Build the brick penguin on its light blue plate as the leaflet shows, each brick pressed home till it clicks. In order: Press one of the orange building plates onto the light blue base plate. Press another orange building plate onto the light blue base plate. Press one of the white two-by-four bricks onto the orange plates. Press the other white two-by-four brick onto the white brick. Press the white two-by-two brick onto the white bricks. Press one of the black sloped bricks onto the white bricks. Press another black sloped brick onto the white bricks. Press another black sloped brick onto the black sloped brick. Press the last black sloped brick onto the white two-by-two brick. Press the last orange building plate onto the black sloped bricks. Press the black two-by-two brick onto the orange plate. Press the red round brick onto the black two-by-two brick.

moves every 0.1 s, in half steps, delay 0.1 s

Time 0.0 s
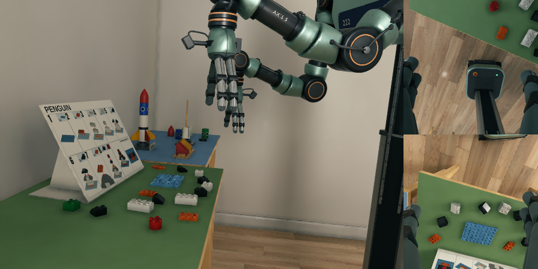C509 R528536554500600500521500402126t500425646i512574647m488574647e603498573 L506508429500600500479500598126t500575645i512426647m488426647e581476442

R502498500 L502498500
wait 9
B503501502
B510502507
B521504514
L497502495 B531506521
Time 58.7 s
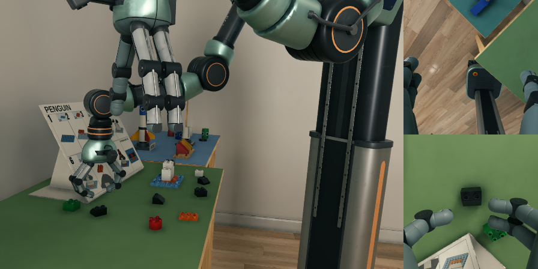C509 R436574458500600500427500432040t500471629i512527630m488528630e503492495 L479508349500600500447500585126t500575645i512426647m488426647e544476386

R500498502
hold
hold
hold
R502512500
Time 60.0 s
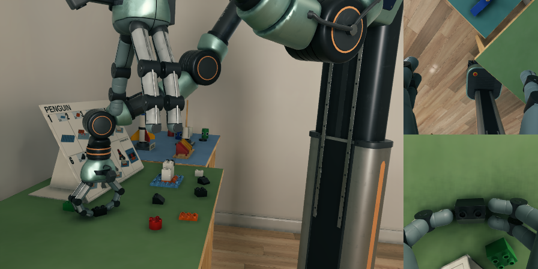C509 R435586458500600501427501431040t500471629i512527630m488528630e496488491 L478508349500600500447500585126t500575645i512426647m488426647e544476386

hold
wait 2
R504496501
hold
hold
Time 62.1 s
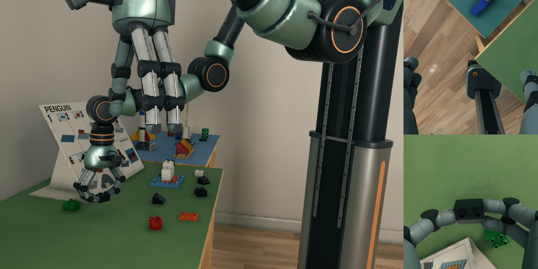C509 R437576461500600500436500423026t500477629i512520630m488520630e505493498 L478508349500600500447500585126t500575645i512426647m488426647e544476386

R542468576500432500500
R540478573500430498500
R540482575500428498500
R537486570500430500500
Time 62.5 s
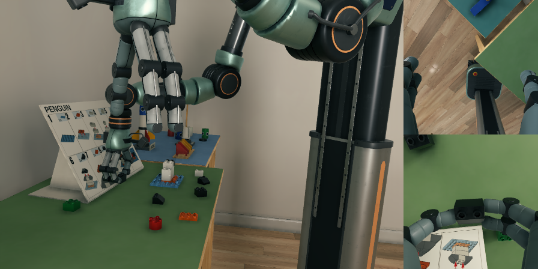C509 R445568476499600500479500402026t500477629i512520630m488520630e514497514 L479508349500600500447500585126t500575645i512426647m488426647e544476386

R539488571500428500500
R539488569500428500500
R539488571500426498500
R537488570500428500500
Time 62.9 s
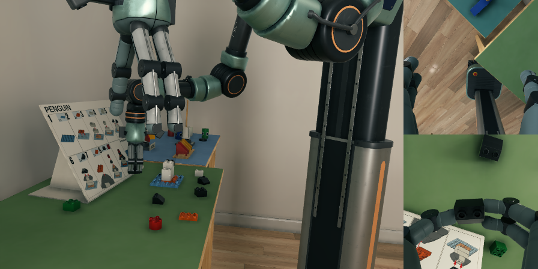C509 R453566491499600500531500405026t500477629i512520630m488520630e521495532 L479508349500600500447500585126t500575645i512426647m488426647e544476386

R539490571500428500500
R541490571500428500500
R540488573500430500500
R542490576500432500500
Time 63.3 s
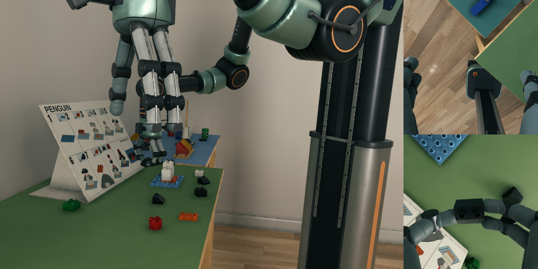C509 R461564506500600500575500433026t500477629i512520630m488520630e525487550 L478508349500600500447500585126t500575645i512426647m488426647e544476386

R543492578500436500500
R543496578500442500500
R536504564500454500500
R523518540500472500500
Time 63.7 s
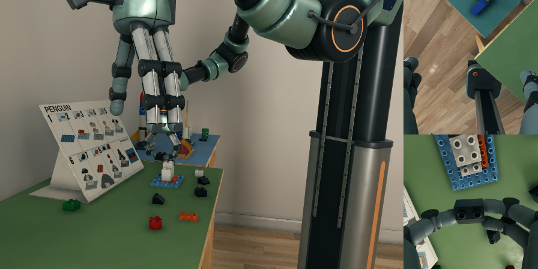C509 R469563522500600500597500475026t500477629i512520630m488520630e525470569 L478508349500600500447500585126t500575645i512426647m488426647e544476386

R512522519500488500500
R505512505502496500500
hold
hold
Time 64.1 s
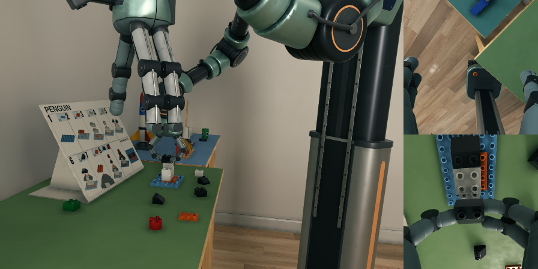C509 R472566528500600500599500488026t500477629i512520630m488520630e526468572 L478508349500600500447500585126t500575645i512426647m488426647e544476386

hold
R504510501
R505522503
R505524503
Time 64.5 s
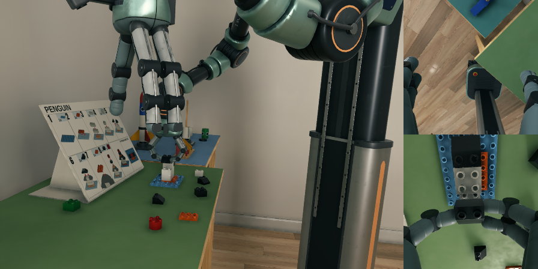C509 R472567528500600500599500488026t500477629i512520630m488520630e527469571 L478508349500600500447500585126t500575645i512426647m488426647e544476386

R503516503
R501510502
R500506502
R500504502
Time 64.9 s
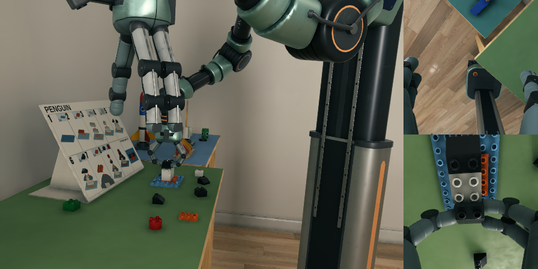C509 R473571529500600500599500488026t500477629i512520630m488520630e529472569 L478508349500600500447500585126t500575645i512426647m488426647e544476386

R501504502
R501506502496500501500
R501508502494500501500
R501510502494500501500
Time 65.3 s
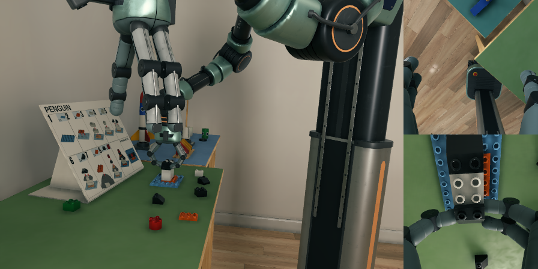C509 R472572529500600499599500488026t500477629i512520630m488520630e529472568 L479508349500600500447500585126t500575645i512426647m488426647e544476386

R501512504494500501500
hold
hold
hold
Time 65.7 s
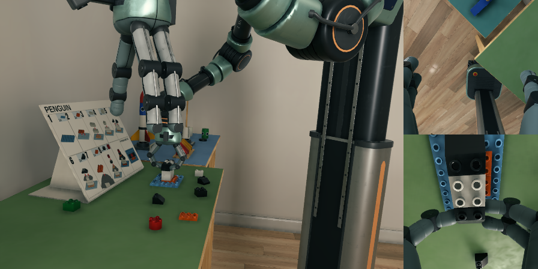C509 R472574529499600495599500488026t500478628i512520629m488520630e528472569 L479508349500600500447500585126t500575645i512426647m488426647e544476386

R503506503498500500500
hold
R503508503498500500500
R503508503498500500500
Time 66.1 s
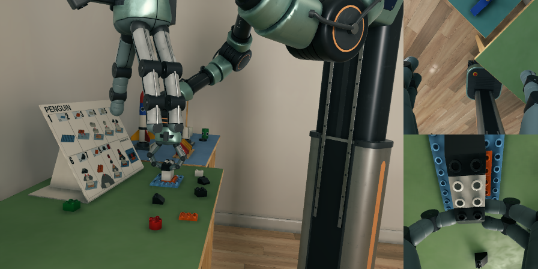C509 R472574529499600494599500488026t500477628i512520629m488520630e528471569 L479508349500600500447500585126t500575645i512426647m488426647e544476386

R503508503498500500500
hold
hold
R502502500506500499500t500507498i500494499m500494498
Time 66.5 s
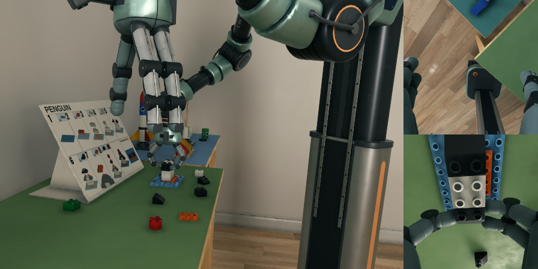C509 R472574529499600493599500488026t500477628i512520629m488520630e528471569 L479508349500600500447500585126t500575645i512426647m488426647e544476386

R502498499513500499500t500500501i500499500m500499500
R502496499511500498500t500498500i500501500m500501500
R502494499t500497500i500502500m500503500
R502478500t500496500i500504499m500504500
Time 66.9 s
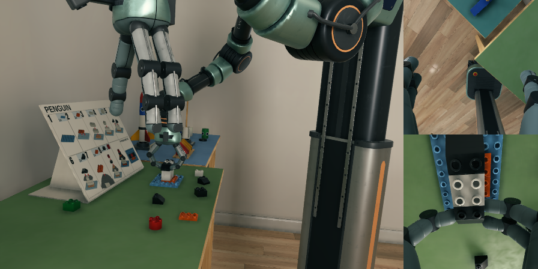C509 R472573529500600499599500489029t500475629i512522630m488521630e529473568 L478508349500600500447500585126t500575645i512426647m488426647e544476386

R502460500t500495501i500505500m500506500
R504452501t500497500i500505500
R504456499
R502472499i500502501
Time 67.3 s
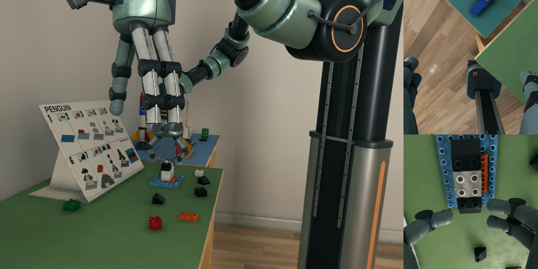C509 R472566529500600500599500489039t500471629i512526630m488527630e526467572 L478508349500600500447500585126t500575645i512426647m488426647e544476386

hold
Rt500500501
hold
B499501500
B493506500
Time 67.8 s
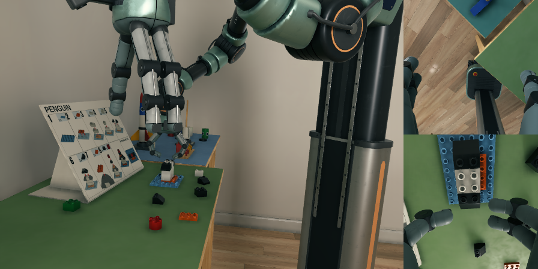C509 R472564529500600500599500489040t500471629i512528631m488528630e524464574 L478508349500600500447500585126t500575645i512426647m488426647e544476386

B483516500
B471526499
B463534499
R515490499501500502500 B460537500
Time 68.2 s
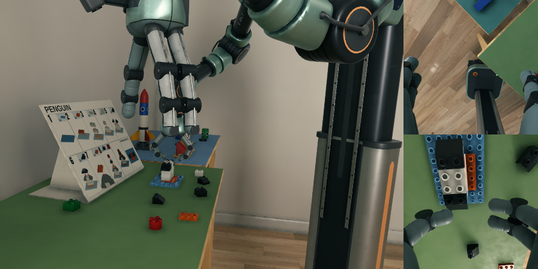C509 R479565528501600499599499488040t500471630i512528631m488528630e532463573 L485509348501600500447501585126t500575645i512426647m488426647e553476384

B461536500
B467530499
B478520499
B491508500
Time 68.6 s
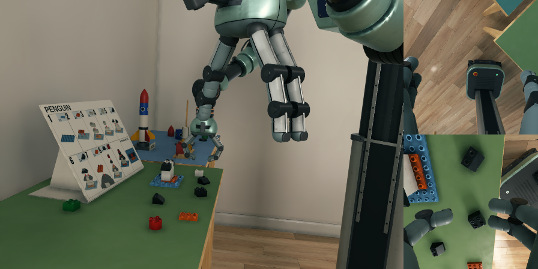C509 R504563524499600500599501488040t500471630i512528631m488528630e554464569 L510508343500600500447500585126t500575645i512426647m488426647e574476380

hold
hold
hold
hold
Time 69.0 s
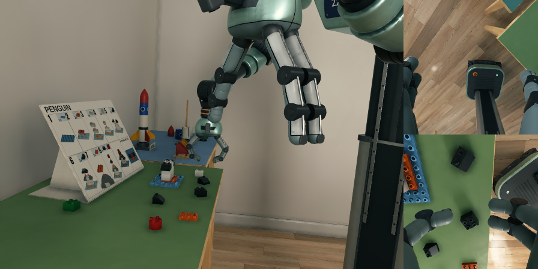C509 R505564523500600500599500488040t500471630i512528631m488528630e557464568 L511508343500600500448500585126t500575645i512426647m488426647e577476379

hold
R509494498
hold
hold
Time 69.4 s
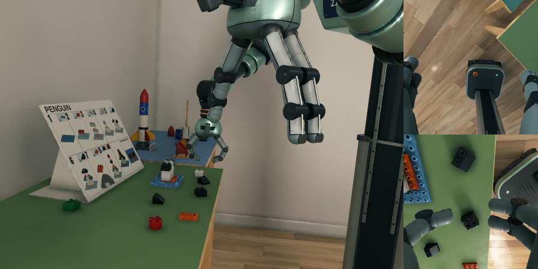C509 R506563523500600500599500488040t500471630i512528631m488528630e557464568 L512508343500600500448500585126t500575645i512426647m488426647e577476379

hold
hold
R504494491500516500500
R506490485500536500500
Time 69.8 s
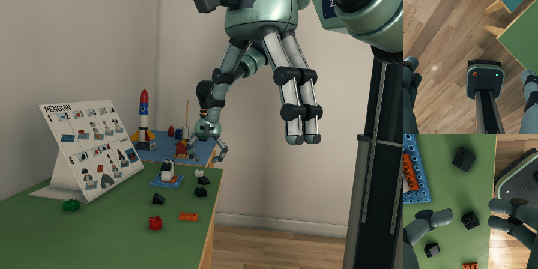C509 R505564523500600500599500488040t500471630i512528631m488528630e557464568 L511508343500600500448500585126t500575645i512426647m488426647e577476379

R503492488500560500500
R502498500500578500500
R501506515500584500500
R502510525500588500500
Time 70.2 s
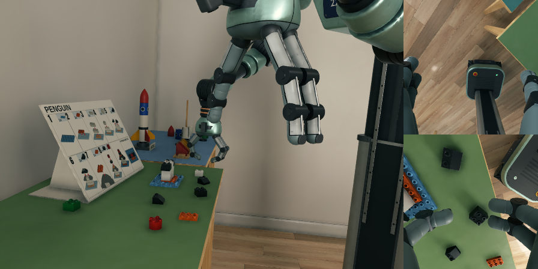C509 R506563522500600500587500451040t500471630i512528631m488528630e557465568 L511508343500600500448500585126t500575645i512426647m488426647e577476379

R501510529500590500500
R501510529500590500500
R502512527500592500500
R502512525500592500500
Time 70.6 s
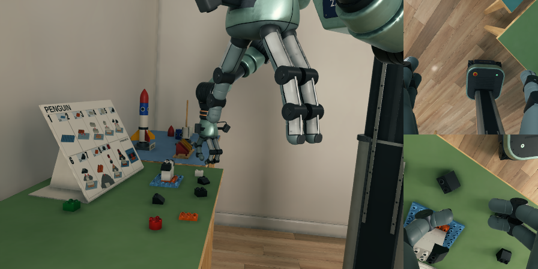C509 R505565527500600500539500408040t500471630i512528631m488528630e556462569 L511508343500600500448500585126t500575645i512426647m488426647e577476379

R502512527500592500500
R500514527502590500500
R499516529502590500500
R502518527500582502500
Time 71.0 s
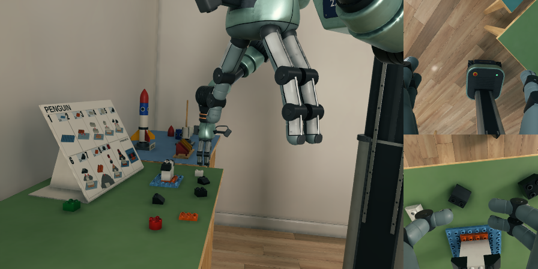C509 R505569533500600500474500403040t500471630i512528631m488528630e556461570 L511508343500600500448500585126t500575645i512426647m488426647e577476379

R502520519500560502500
R502520511500540500500
R501512502500518500500
R504502501
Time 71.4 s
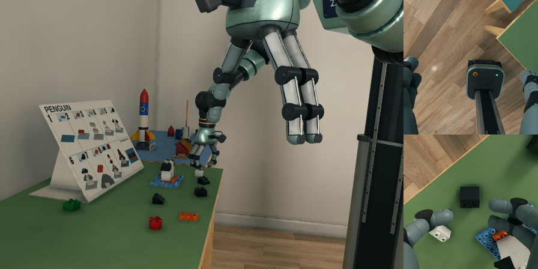C509 R505573537500600500434500425040t500471630i512528631m488528630e558464568 L511508343500600500448500585126t500575645i512426647m488426647e577476379

hold
hold
R502526500
R502552500
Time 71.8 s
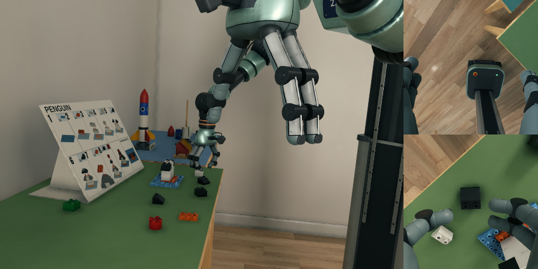C509 R505574537500600500432500427040t500471630i512528631m488528630e558464568 L511508343500600500448500585126t500575645i512426647m488426647e577476379

R502558499
R502546499
R504526499
hold
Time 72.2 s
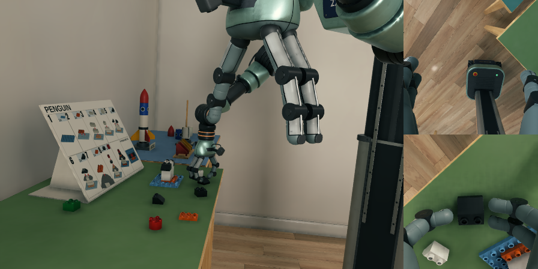C509 R505585537500600500432500427040t500471630i512528631m488528630e561475560 L511508343500600500448500585126t500575645i512426647m488426647e577476379

R502498500
hold
Rt500505500i500496500m500496500
R502498499i500495500m500495500
Rt500505500i500495500
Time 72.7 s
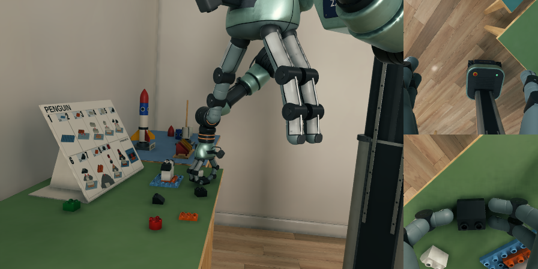C509 R505586538500600500432500427039t500472630i512527631m488527630e562476559 L511508343500600500448500585126t500575645i512426647m488426647e577476379

Rt500503500i500495500m500495500
Ri500495500m500495500
Rt500497500i500498500m500495500
Rt500502497i500497498m500497498
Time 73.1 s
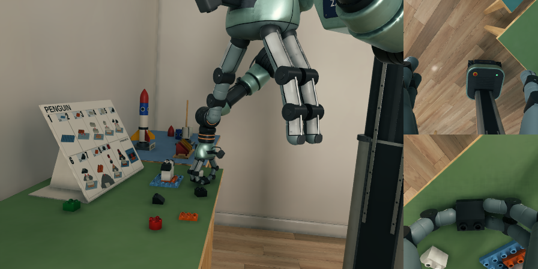C509 R505586537500600500432500427029t500476630i512522631m488522631e562476559 L511508343500600500448500585126t500575645i512426647m488426647e577476379

Rt500509495i500493497m500494497
R502494500t500514493i500490495m500492495
R502474500500502500500
R498448500500506500500t500514495i500488496m500489496
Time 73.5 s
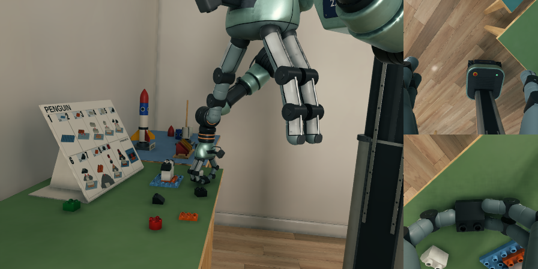C509 R505585538500600500432500427027t500477628i512520630m488520630e562475559 L511508343500600500448500585126t500575645i512426647m488426647e577476379

R484430496500524500500
R464424494500544500500
R445432491500558500500t500513493m500489495
R432448490500562500500
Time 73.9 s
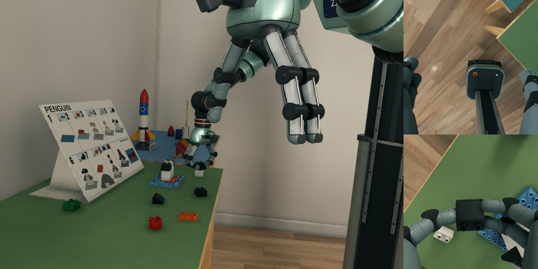C509 R500571537500600500417500444026t500477629i512520631m488520630e556465567 L511508343500600500448500585126t500575645i512426647m488426647e577476379

R425458489500564500500
R422464490500566500500
R420472490500562500500
R420480490500554502500
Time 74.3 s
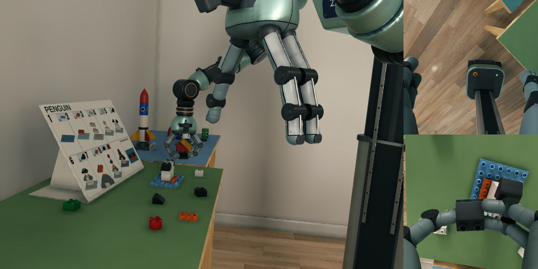C509 R483563535500600500401500488026t500477629i512520631m488520630e546464566 L511508343500600500448500585126t500575645i512426647m488426647e577476379

R443498491500538502500
R470516495502520500500
R490516498
R500506500
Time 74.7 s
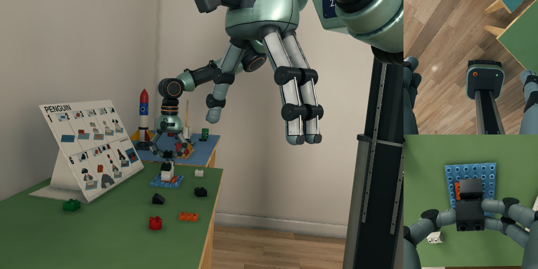C509 R472564533501600500401501512026t500477629i512520631m488520630e541471557 L511508343500600500448500585126t500575645i512426647m488426647e577476380

hold
hold
R500506498498498501500
R500514498
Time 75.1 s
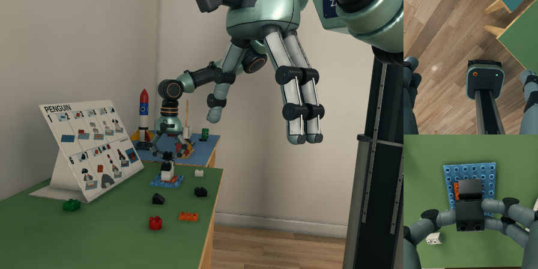C509 R472565533500600500401500511026t500477629i512520631m488520630e541472556 L511508343500600500448500585126t500575645i512426647m488426647e577476380

R502514499498498501500
R504508499
R504502499
hold
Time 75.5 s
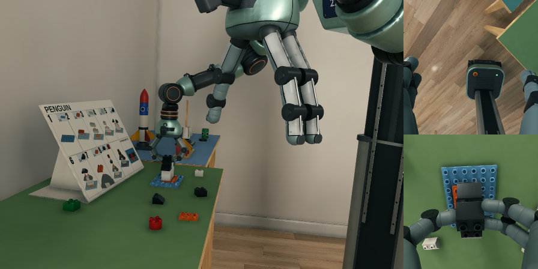C509 R472568533499600499400500510026t500477629i512520631m488520630e541474555 L511508343500600500448500585126t500575645i512426647m488426647e577476380

hold
R500500502
R500500500t500513494i500488494
R501500496
R503504497
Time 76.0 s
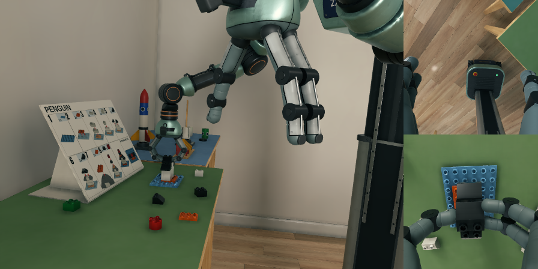C509 R472568533499600499400500510026t500477629i512520630m488520630e541474554 L511508343500600500448500585126t500575645i512426647m488426647e577476380

R502508499
R504512501
R504516501
hold
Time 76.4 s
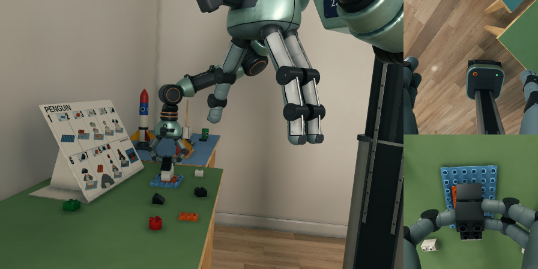C509 R472569533499600499400499510026t500477629i512520630m488520630e541475554 L512508343500600500448500585126t500575645i512426647m488426647e577476380

hold
R502504500t500510496i500491497m500492497
R502498499502500499500t500503499i500497499m500497499
R502496499t500499500i500501500m500501500
R502492499t500498500i500502500m500502500
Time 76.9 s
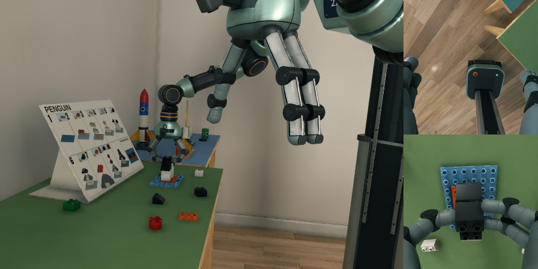C509 R472569533500600500400500510026t500476629i512520630m488520630e541476553 L511508343500600500448500585126t500575645i512426647m488426647e577476379

R502474500t500497500i500503500m500503500
R503456495500504500500t500496500i500504500m500504500
R502450472500524500500t500496500i500506500m500506500
R503460445500546500500t500498500
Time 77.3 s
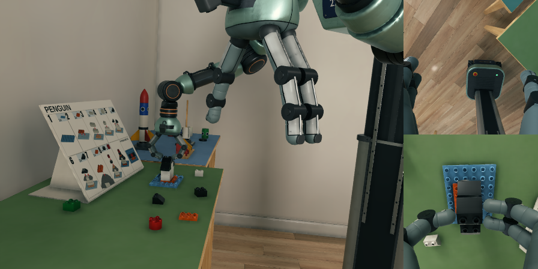C509 R472564532500600500401500511033t500473629i512523630m488523630e541473556 L511508343500600500448500585126t500575645i512426647m488426647e577476380

R501478426500560500500
R500496420500566500500i500502501
R500508422500570500500m500501501
R501512426500572500500
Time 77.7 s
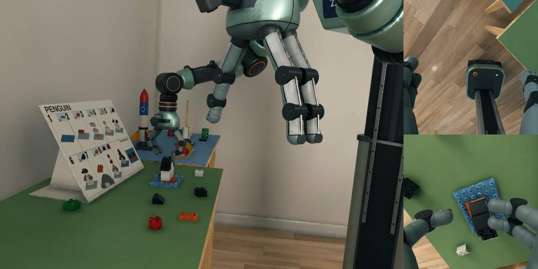C509 R472560519500600500413500549040t500471629i512528630m488528630e541477551 L511508343500600500448500585126t500575645i512426647m488426647e577476379

R502516429500572500500
R502518429500574500500
R502522429500572500500
R500524428500570502500
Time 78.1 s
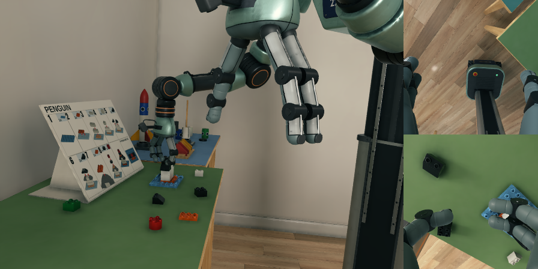C509 R472563503500600500449500586041t500471629i512528631m488528631e542487537 L511508343500600500448500585126t500575645i512426647m488426647e577476380

R502528429500566502500
R501530433500558500500
R502530449500542500500
R501528469502526500500
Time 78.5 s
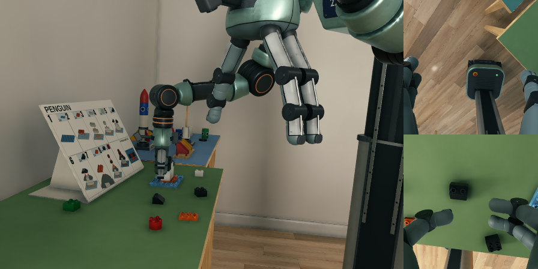C509 R472570488500600500495500600041t500471629i512528631m488528631e542493522 L511508343500600500448500585126t500575645i512426647m488426647e577476380

R503518488
hold
hold
hold
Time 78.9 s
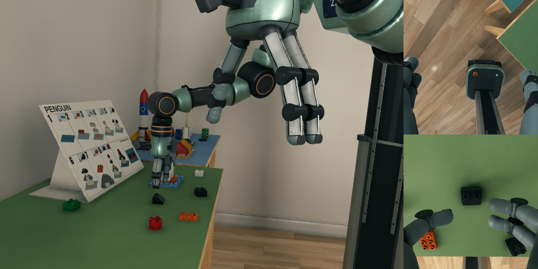C509 R471574484500600501506499600041t500471629i512528631m488528631e541494516 L511508343500600500448500585126t500575645i512426647m488426647e577476380

R502524500
R500552500498502501500
R502560500
R502548500500500500500
